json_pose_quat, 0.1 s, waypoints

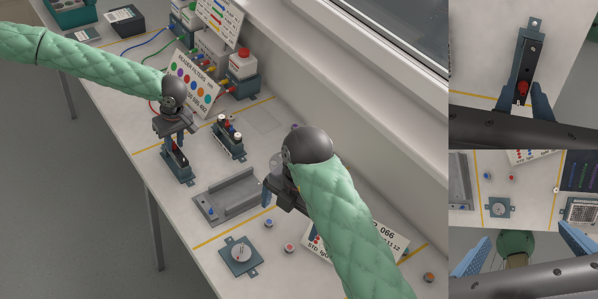R 657 -260 295, 0 0 -100, 0 -100 0, 110. L 769 206 86, 0 1 -100, -96 28 0, 26. Camera 154 -476 1072, 53 42 -74, 66 -75 4
{"right": {"position": [0.657, -0.260, 0.295], "rotation": [0.000, 1.000, 0.000, -0.001], "gripper": 0.110}, "left": {"position": [0.769, 0.206, 0.086], "rotation": [0.002, -0.598, 0.801, 0.002], "gripper": 0.026}}

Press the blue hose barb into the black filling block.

{"right": {"position": [0.656, -0.260, 0.295], "rotation": [0.001, 1.000, 0.000, -0.001]}, "left": {"position": [0.768, 0.205, 0.100], "rotation": [0.002, -0.594, 0.805, 0.000]}}
